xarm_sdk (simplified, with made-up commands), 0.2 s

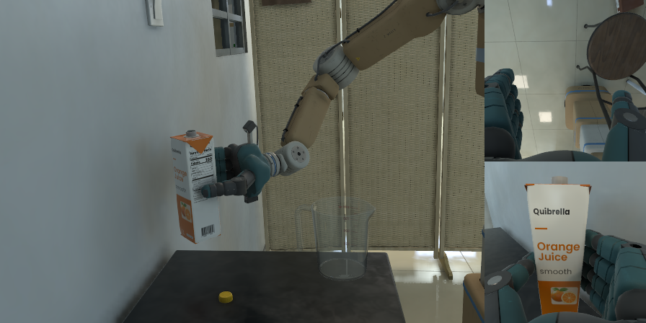R 321 -832 198, 73 -68 -1, -68 -73 3, 62, tips 0 -53 180, 43 34 183, 14 34 183, -14 34 183, -43 34 183. L 653 241 192, 0 0 -100, 0 -100 0, 156, tips 0 97 180, 43 -93 183, 14 -93 183, -14 -93 183, -43 -93 183. Camera 1236 -543 476, -95 -20 -24, -18 98 -7
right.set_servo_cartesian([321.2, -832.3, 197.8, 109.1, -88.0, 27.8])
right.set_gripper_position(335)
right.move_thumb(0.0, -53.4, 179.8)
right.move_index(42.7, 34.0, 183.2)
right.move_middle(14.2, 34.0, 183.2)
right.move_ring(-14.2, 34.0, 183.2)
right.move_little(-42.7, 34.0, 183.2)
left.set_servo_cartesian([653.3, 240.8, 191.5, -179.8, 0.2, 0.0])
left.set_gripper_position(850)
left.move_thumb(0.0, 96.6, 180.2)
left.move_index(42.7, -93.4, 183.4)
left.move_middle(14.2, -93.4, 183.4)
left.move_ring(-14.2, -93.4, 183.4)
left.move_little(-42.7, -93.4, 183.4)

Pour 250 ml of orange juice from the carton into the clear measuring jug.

right.set_servo_cartesian([302.6, -802.9, 216.8, 90.2, -81.8, 49.1])
right.set_gripper_position(255)
right.move_thumb(0.0, -36.4, 178.0)
right.move_index(42.7, 26.7, 181.5)
right.move_middle(14.2, 26.7, 181.5)
right.move_ring(-14.2, 26.7, 181.5)
right.move_little(-42.7, 26.7, 181.5)
left.set_servo_cartesian([652.5, 241.8, 191.8, -179.8, 0.1, 0.0])
